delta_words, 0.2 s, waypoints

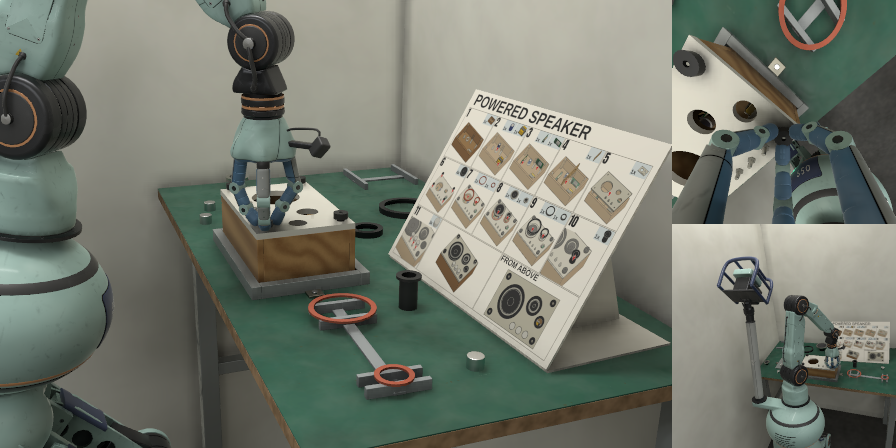R -100 370 1123, 0 100 0, -84 0 -54, 16, tips 0 -16 146, 13 8 145, -15 7 146. Base. Camera 481, 0 32 95, 100 0 0

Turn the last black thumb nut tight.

R near 1 cw 29 close 14t500509496i487495493m512494493 B500500500
